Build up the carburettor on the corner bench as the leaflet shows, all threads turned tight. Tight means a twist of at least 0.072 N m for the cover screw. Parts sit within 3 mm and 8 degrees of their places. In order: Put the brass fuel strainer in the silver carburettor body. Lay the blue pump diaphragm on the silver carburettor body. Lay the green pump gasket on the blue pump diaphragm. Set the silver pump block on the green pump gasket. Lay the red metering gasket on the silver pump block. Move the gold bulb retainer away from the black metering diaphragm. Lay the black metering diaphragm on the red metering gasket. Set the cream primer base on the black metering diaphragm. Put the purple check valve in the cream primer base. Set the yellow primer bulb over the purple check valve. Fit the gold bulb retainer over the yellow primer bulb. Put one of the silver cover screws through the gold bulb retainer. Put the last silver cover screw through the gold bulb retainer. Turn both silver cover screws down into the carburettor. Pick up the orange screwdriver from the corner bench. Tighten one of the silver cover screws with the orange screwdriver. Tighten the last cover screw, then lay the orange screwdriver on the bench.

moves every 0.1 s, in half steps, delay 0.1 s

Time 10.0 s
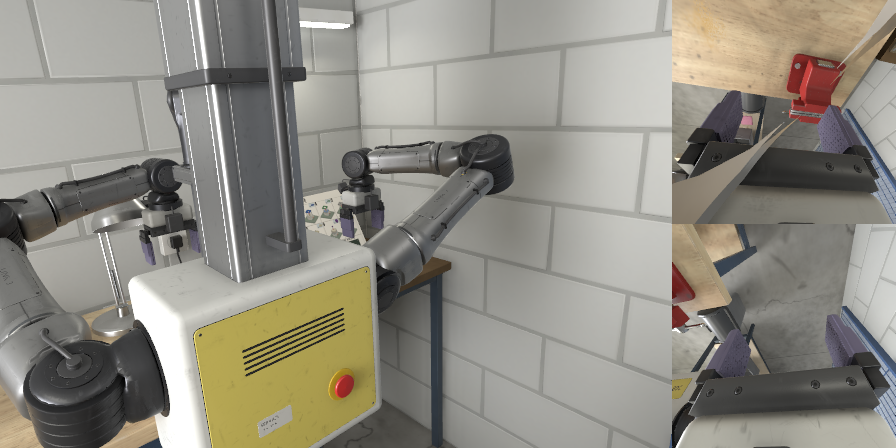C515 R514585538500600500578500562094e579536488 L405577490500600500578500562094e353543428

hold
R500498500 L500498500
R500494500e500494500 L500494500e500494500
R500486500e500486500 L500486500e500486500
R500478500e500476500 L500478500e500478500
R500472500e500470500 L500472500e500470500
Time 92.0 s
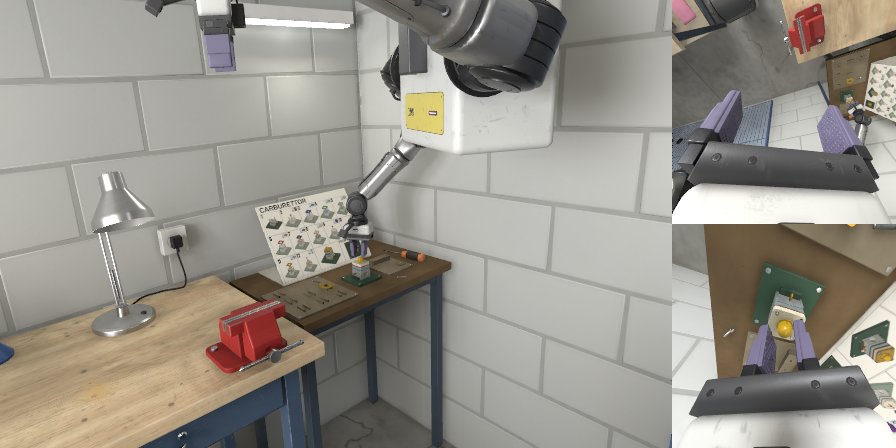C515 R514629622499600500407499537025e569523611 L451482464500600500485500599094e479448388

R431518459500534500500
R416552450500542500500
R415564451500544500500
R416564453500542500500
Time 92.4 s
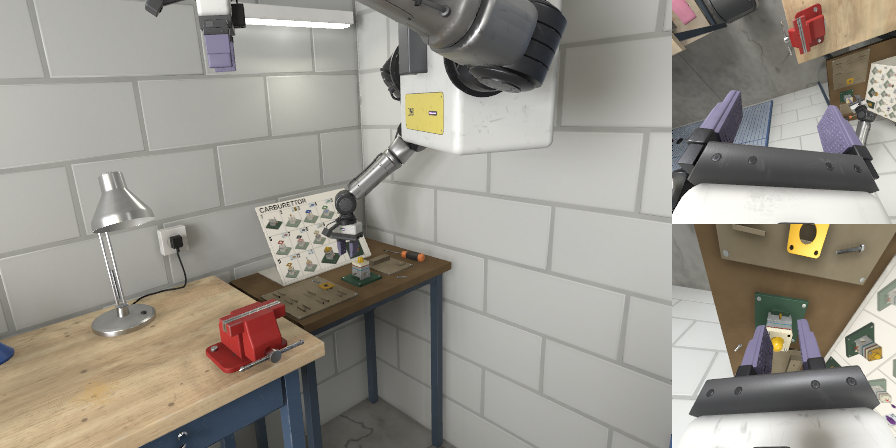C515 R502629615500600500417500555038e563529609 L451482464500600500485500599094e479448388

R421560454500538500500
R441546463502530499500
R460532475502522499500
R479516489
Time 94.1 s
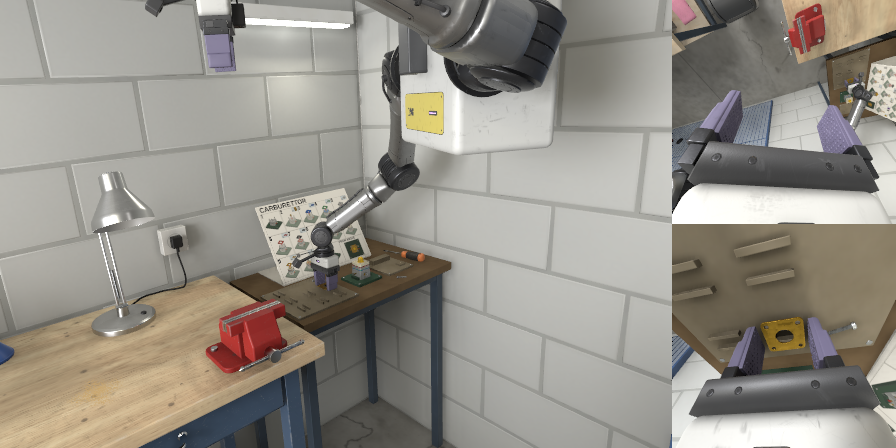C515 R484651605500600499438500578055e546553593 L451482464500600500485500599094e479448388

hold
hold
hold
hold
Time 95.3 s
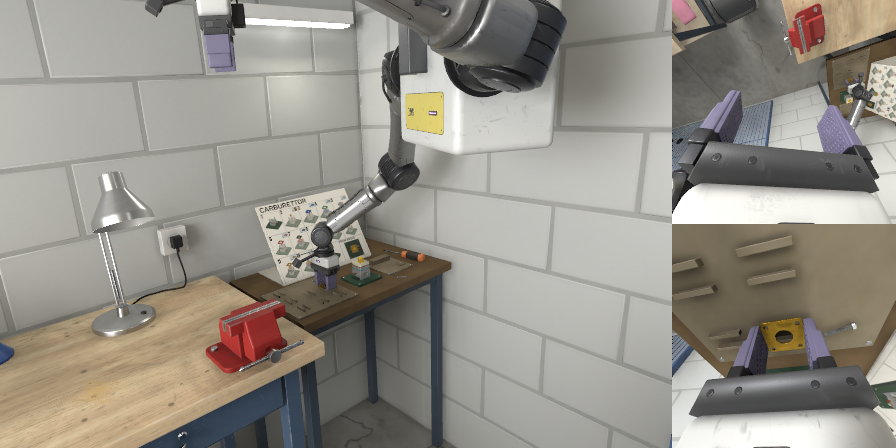C515 R484650605499600499437501578046e547552594 L451482463500600500485500599094e479448388

R572446546
R593448558502500499500
R597448561
R593452558
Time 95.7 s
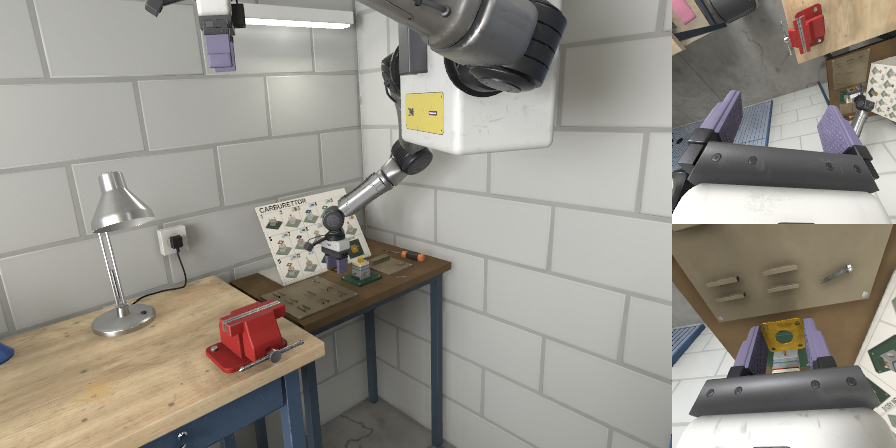C515 R496638613500600500437500578046e560541602 L451482464500600500485500599094e479448388

R586458554
R562482537
R536508521
R513516506
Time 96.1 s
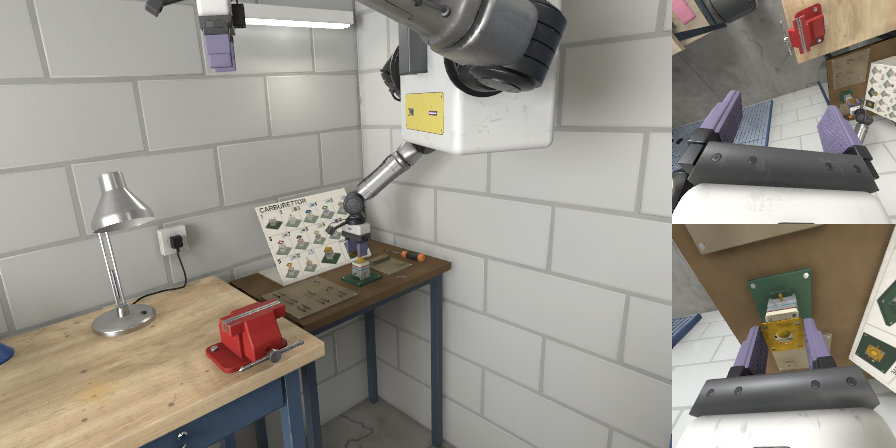C515 R513630623500600500437500578046e571528608 L451482464500600500485500599094e479448388

hold
hold
hold
R499502498
R497504499500502500500
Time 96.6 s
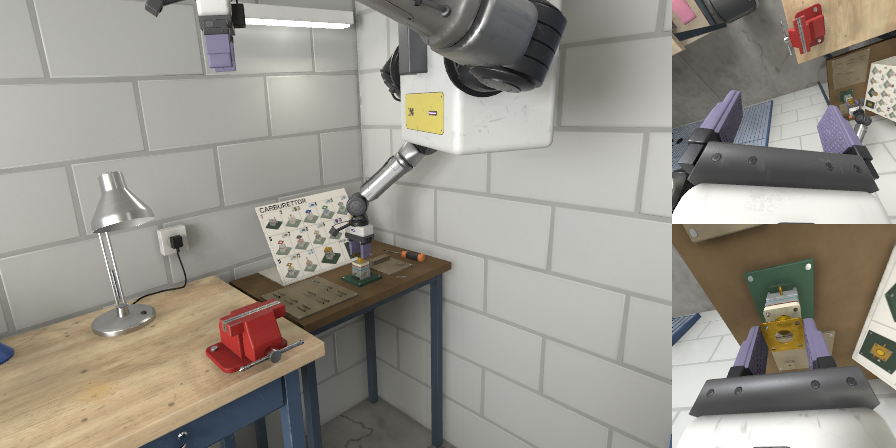C515 R515632624500600500437500578046e572529607 L451482464500600500485500599094e479448388

R497508499501502502500
R499510498501502502500
R502510499
R500508500
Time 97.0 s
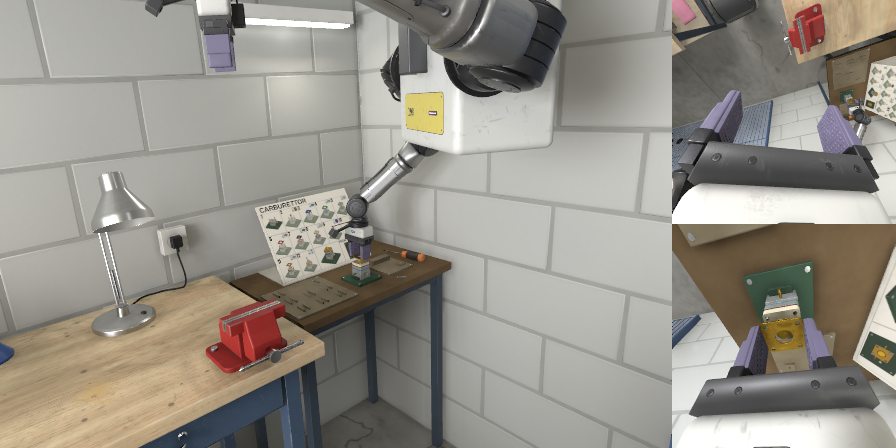C515 R515633624499600500438499579046e571531606 L451482464500600500485500599094e479448388

R498508501
R500510500
R500510500
R499508503
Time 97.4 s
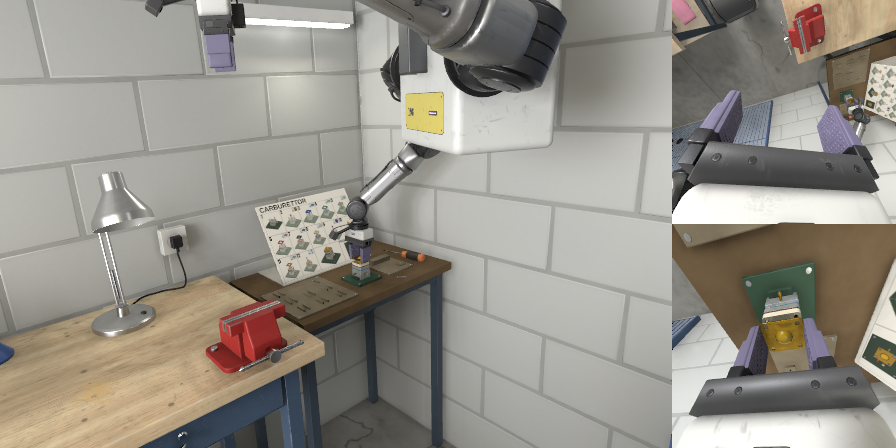C515 R515635624499600500438499579046e571532606 L451482464500600500485500599094e479448388

hold
R498502501
R499500498
R500500496
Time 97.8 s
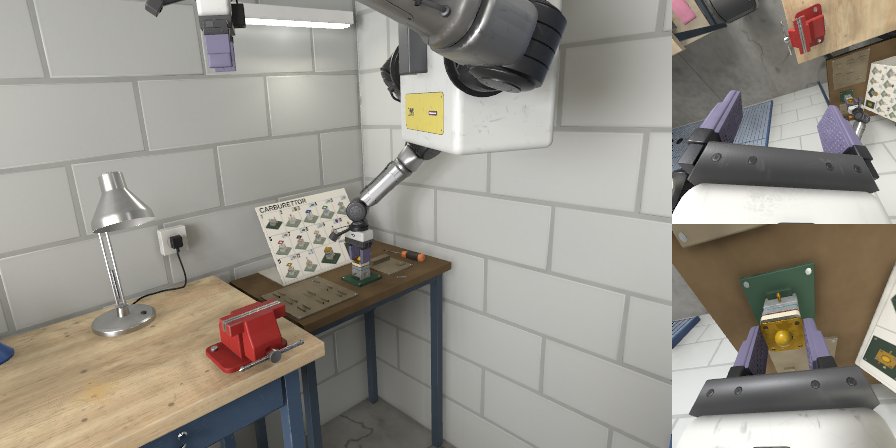C515 R514636624499600500438499579046e570533605 L451482464500600500485500599094e479448388

hold
R503500498
hold
R503500501
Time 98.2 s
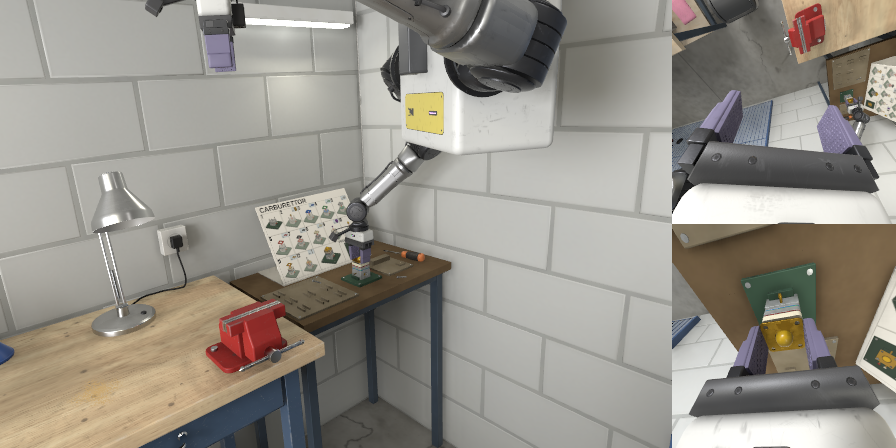C515 R515636624499600500438499579046e570533605 L451482464500600500485500599094e479448388

R502500503
hold
R499500503
R497500502
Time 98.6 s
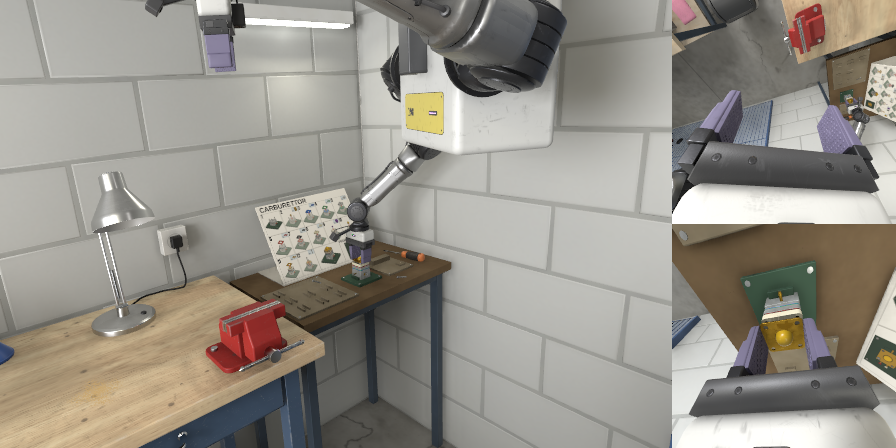C515 R515637624499600500438499579046e571533605 L451482464500600500485500599094e479448388

hold
R497502499
R501502497
R501504497
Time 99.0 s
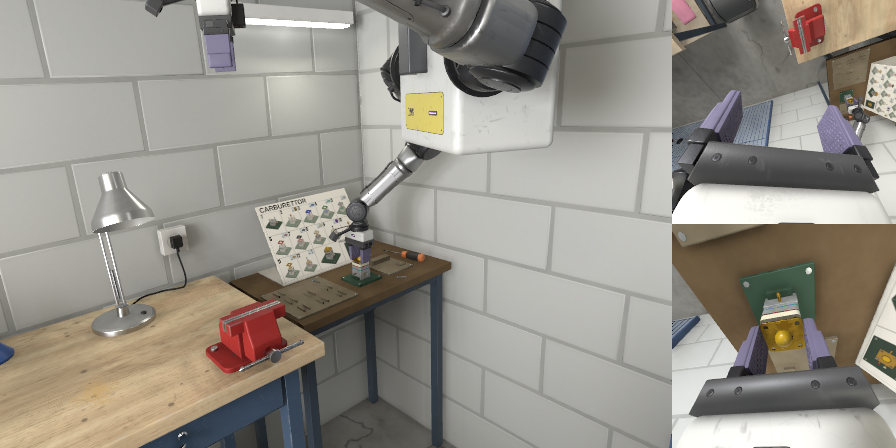C515 R515637624499600500438499579046e570533605 L451482464500600500485500599094e479448388

R502506499500500500510
R500506500500500500506
hold
hold
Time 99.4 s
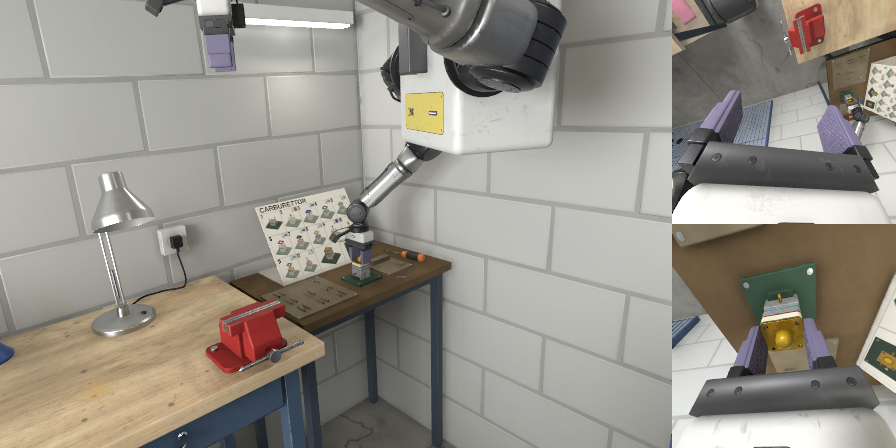C515 R515638624499600500438499579046e570534605 L451482464500600500485500599094e479448388

hold
hold
hold
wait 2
R500472500
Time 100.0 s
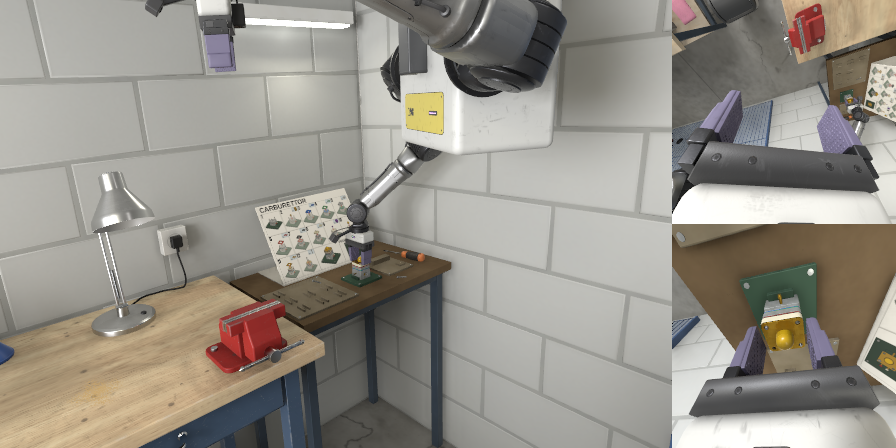C515 R515638624499600500438499579052e570534605 L451482464500600500485500599094e479448388

R504448500501502497480
R532446502504512488500e527460514
R563470497509526476500
R598510493515540463500
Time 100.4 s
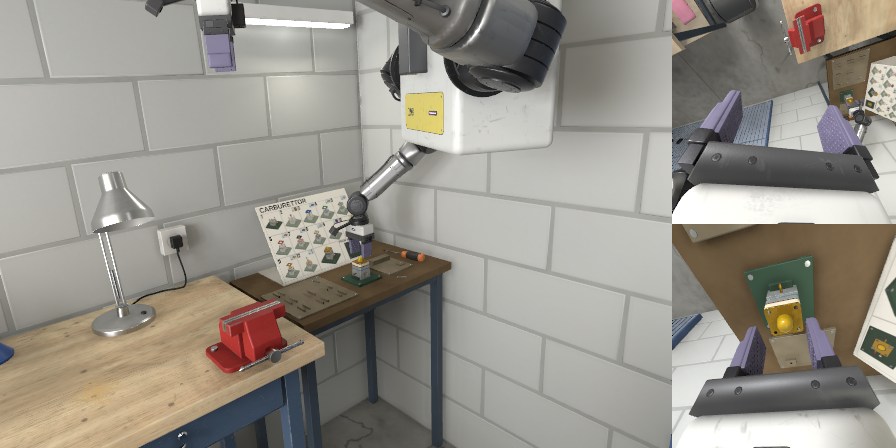C515 R517630624502600502441500580052e573528607 L451482464500600500485500599094e479448388

R617542493519548454500
R623558492520550451500
R617560489519548454500
R582554493514534468500
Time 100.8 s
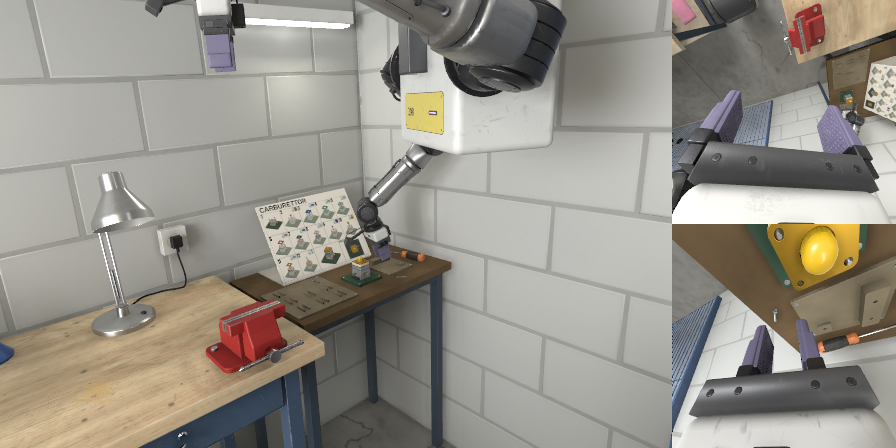C515 R536634623528596507465503593032e576531604 L451482464500600500485500599094e479448388

R544546495508518481500
R515528498
hold
hold
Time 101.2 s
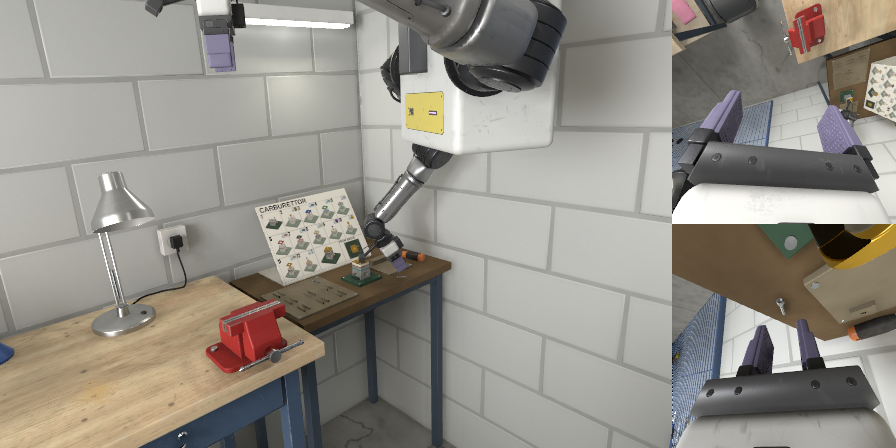C515 R550645621548587507485500599032e574540599 L451482464500600500485500599094e479448388

hold
R503510501501500497488
R504522502501500495500
R503526501
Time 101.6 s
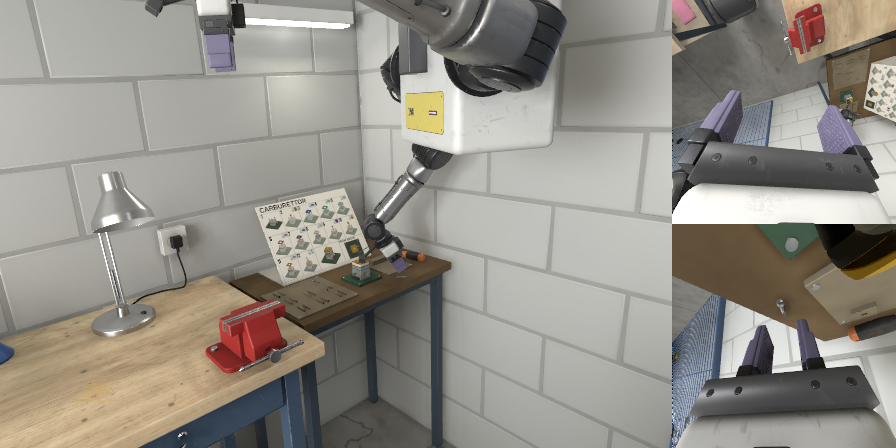C515 R550646622549587508485500599032e573540599 L451482464500600500485500599094e479448388

R500524500
R498520501
R497520499
R497512499
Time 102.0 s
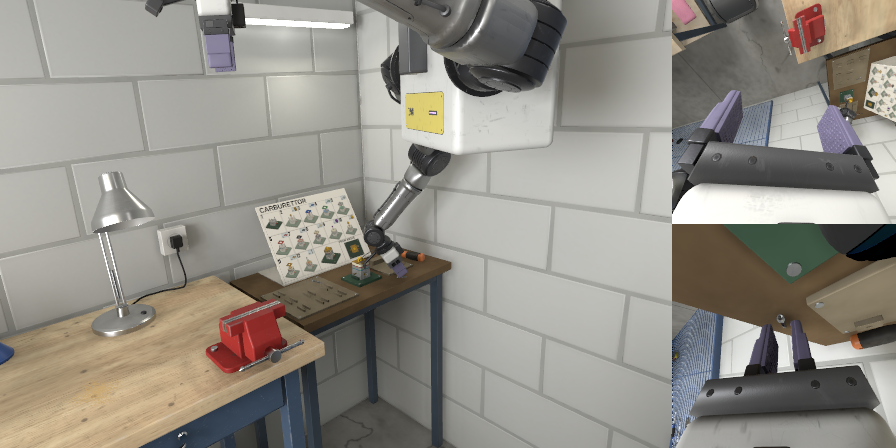C515 R551651622551586508485500599020e570545596 L451482464500600500485500599094e479448388

hold
hold
R500500500500500500480
hold
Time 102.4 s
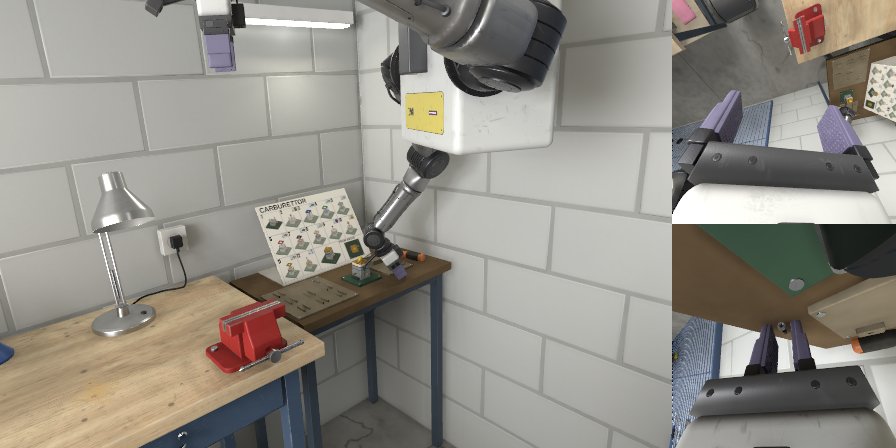C515 R551652622551586508485500599020e569546595 L451482464500600500485500599094e479448388

hold
hold
hold
hold
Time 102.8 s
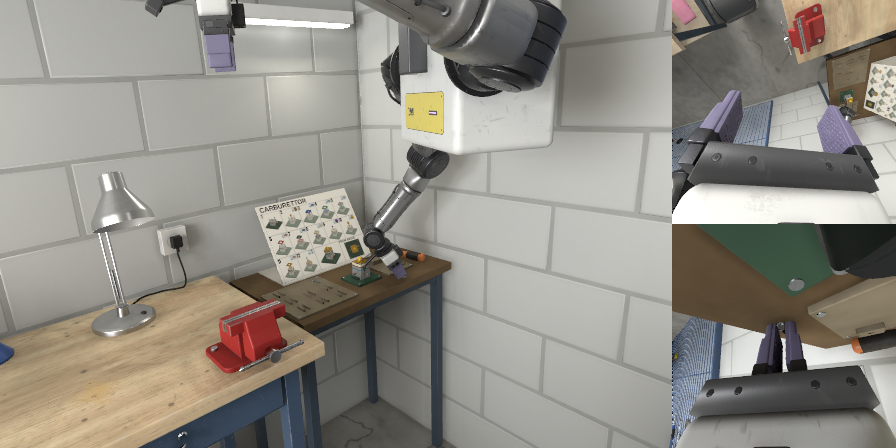C515 R551652622551586508485500599008e569546595 L451482464500600500485500599094e479448388

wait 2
R496474500499500505500
R490452499498502515500
R473450502496508544500
R452462501493512574500
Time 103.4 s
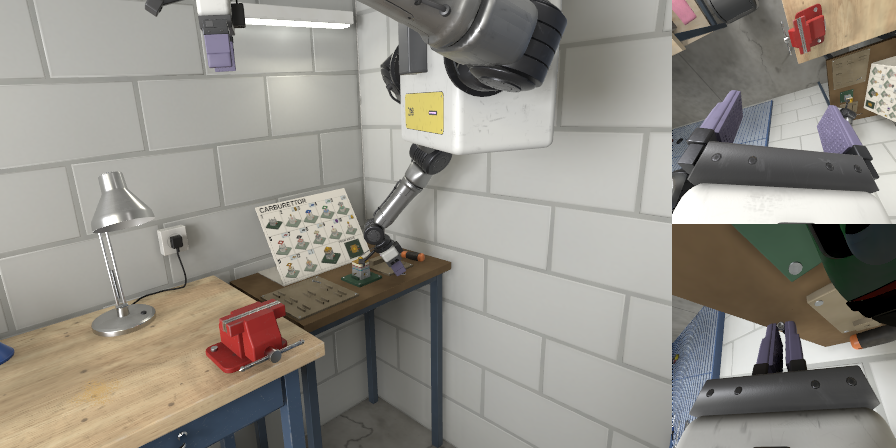C515 R550648622547588507485500599008e573542598 L451482464500600500485500599094e479448388

R439466499491516594500e599466471
R434462502492516600500e592486452
R438462505496516595500e576502443
R444464508502514585500e559522435
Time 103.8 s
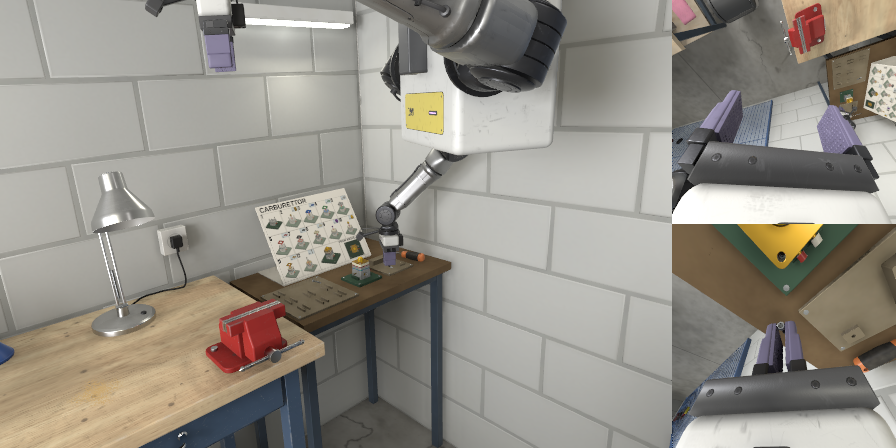C515 R538640621491600499495500600008e591534594 L451482464500600500485500599094e479448388

R450464509504514577500e543566397
R450462506505514579500e518610352
R454466502505514579500e481620348
R465490500504510561500e458592395
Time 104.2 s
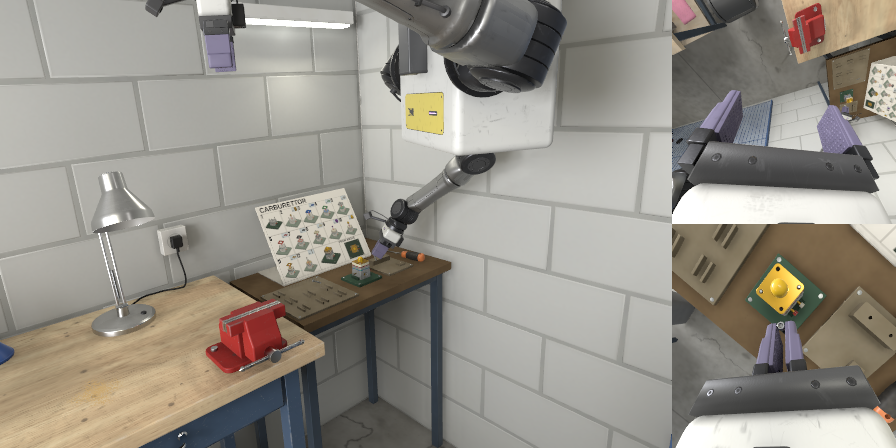C515 R527632623439579504505499600008e600545574 L451482464500600500485500599094e479448388

R479510503503506536500e455560448
R489514502500504516500
hold
hold
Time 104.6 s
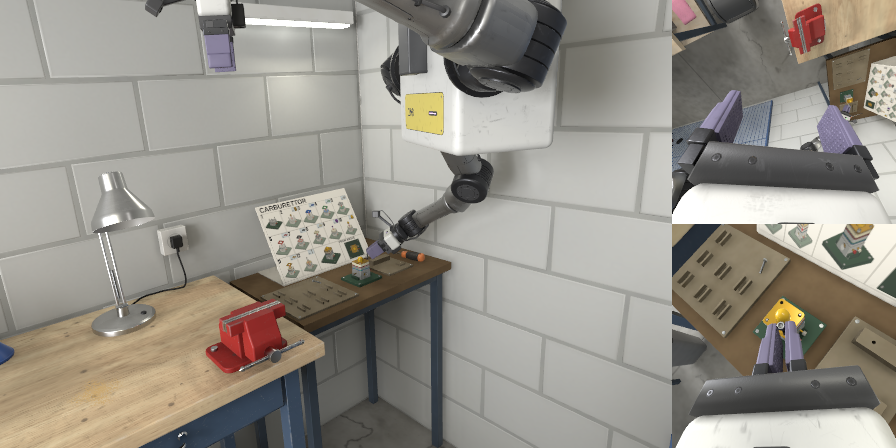C515 R522631624418557509511500599008e592559560 L451482464500600500485500599094e479448388

hold
hold
R500504500499498498500
R500506500
R500506500498498501500
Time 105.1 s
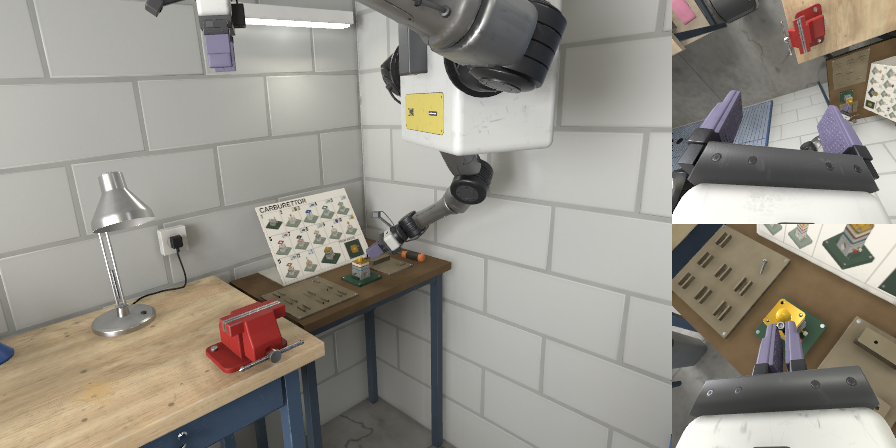C515 R522632623418557509511500599008e592559560 L451482464500600500485500599094e479448388

R500506500
R500504500
R498504501
R499504498
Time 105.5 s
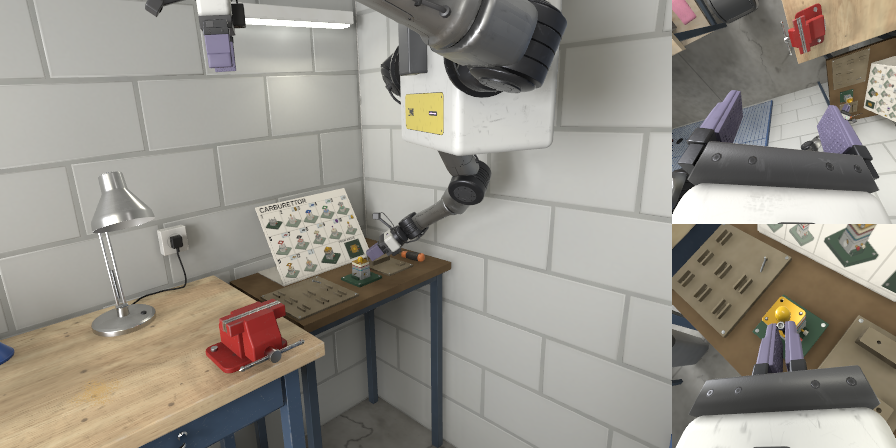C515 R522633623418557508510501599008e591560560 L451482464500600500485500599094e479448388

R500504500
R500506500
R500506500
R500508500
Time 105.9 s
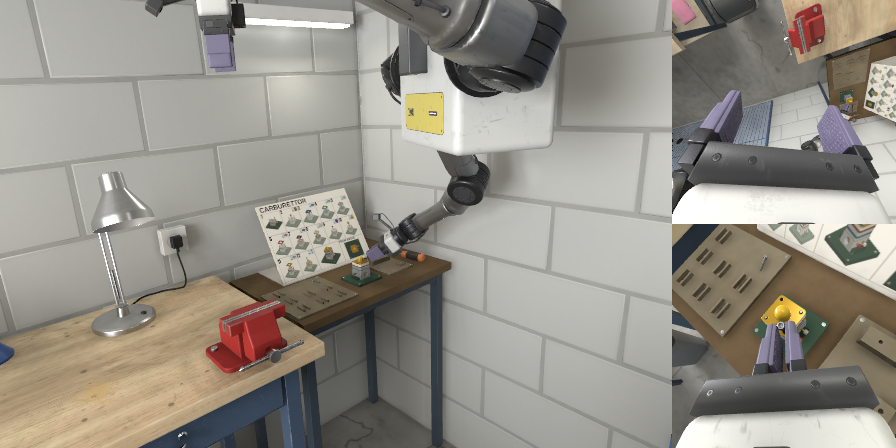C515 R522634623418557508510501599008e590560560 L451482464500600500485500599094e479448388

R500508500
R500510500
R500510500
R500512500
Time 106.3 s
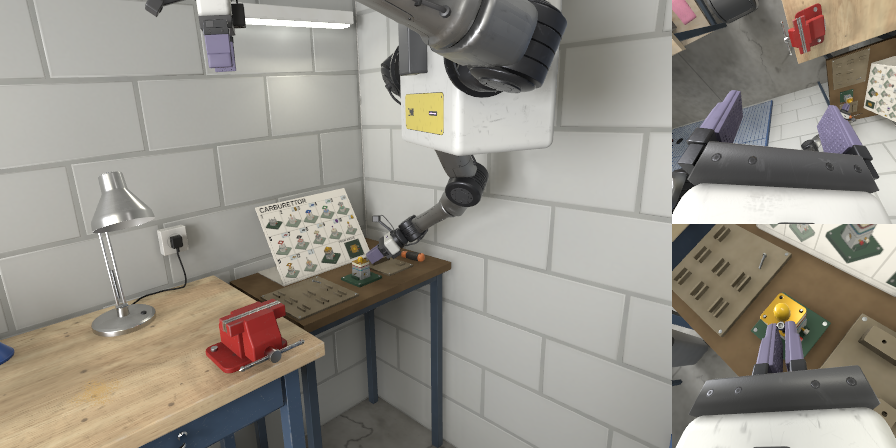C515 R522636623418557508510501599008e589561560 L451482464500600500485500599094e479448388

R500510500
R498506501
hold
hold
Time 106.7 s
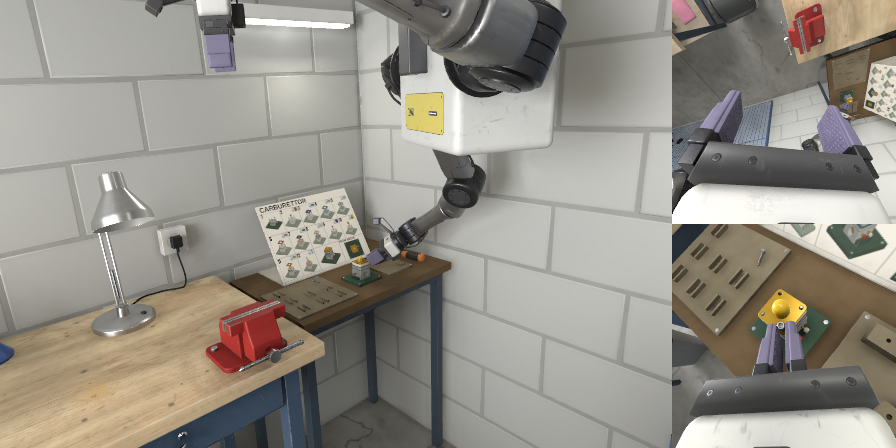C515 R522638623418557508510501599008e587562560 L451482464500600500485500599094e479448388

hold
R500500500500500500510
R500500500500500500507
hold
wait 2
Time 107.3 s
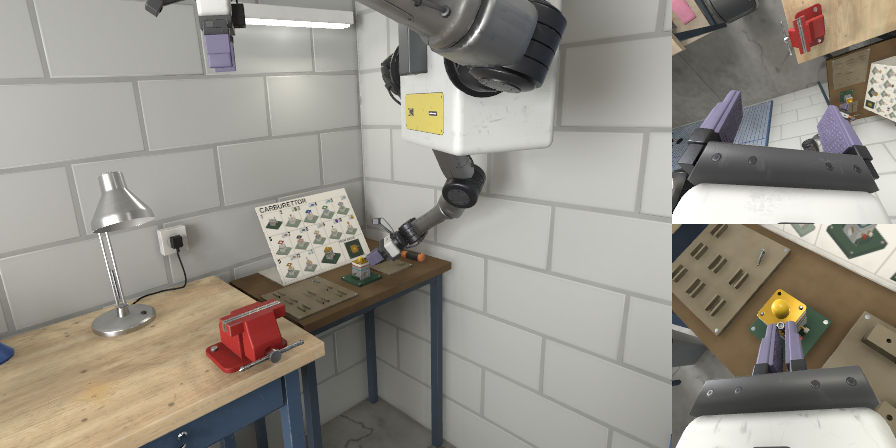C515 R522638623418557508510501599012e587562561 L451482464500600500485500599094e479448388

hold
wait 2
R500472500
R500444500
R503432501
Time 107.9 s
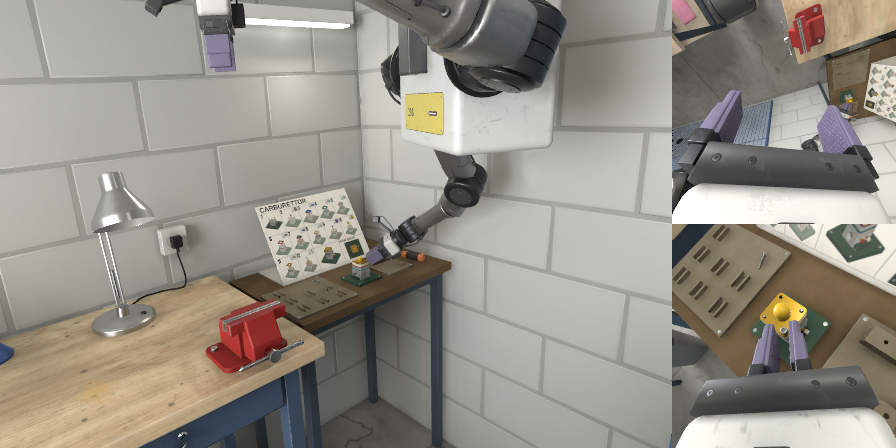C515 R522636623418557508510501599015e588561560 L451482464500600500485500599094e479448388

R502440499
R499464498
R499486498
hold
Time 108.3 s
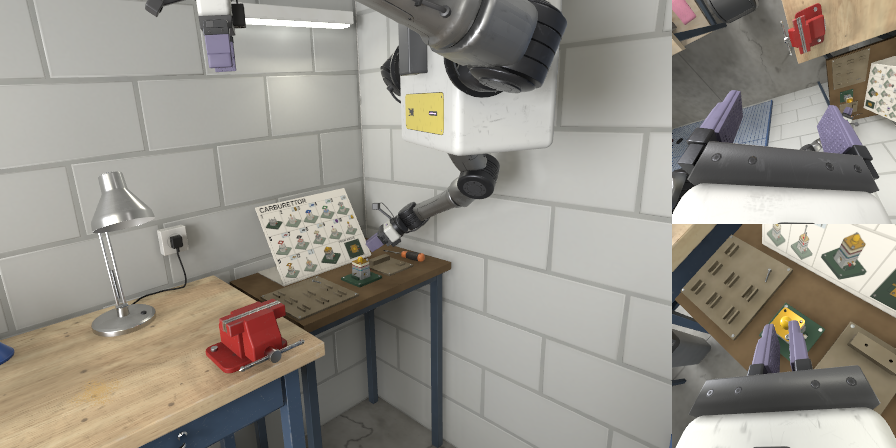C515 R522624623418557508510501599015e597556560 L451482464500600500485500599094e479448388

hold
R501500502
L500504500
R500498500e511500507 L500512500e500512500
Re519504508 L500522500e500522500
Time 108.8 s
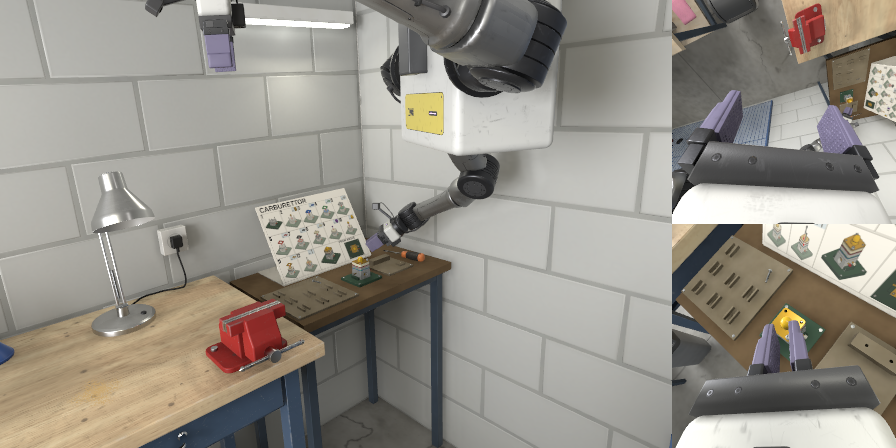C515 R522624623418557508510501599015e597556560 L451482464500600500485500599094e479448388

Re523510507 L500530500e500530500
Re522514506 L500534500e500534500
Re524518504 L500538500e500538500
Re524518504 L500540500e500540500
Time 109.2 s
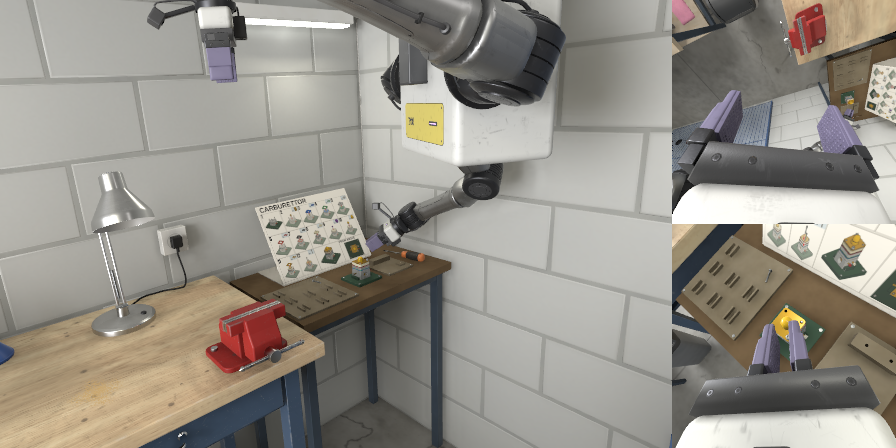C515 R522624623418557508510501599015e601558561 L451488464500600500485500599094e479454388

Re522518506 L500538500e500540500
Re520516507 L500536500e500538500
Re517514506 L500530500e500532500
R500502500e512512504 L500524500e500524500
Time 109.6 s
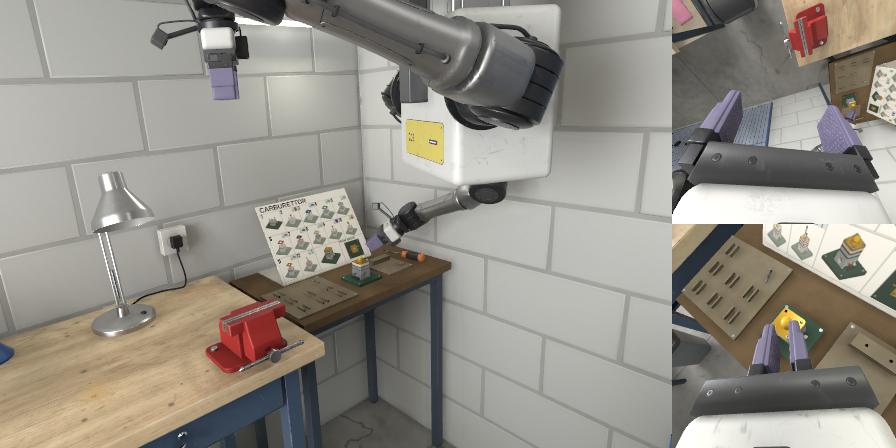C515 R522624623418557508510501599015e606561562 L451496464500600500485500599094e479462388

Re507508503 L500516500e500516500
hold
hold
R498500501
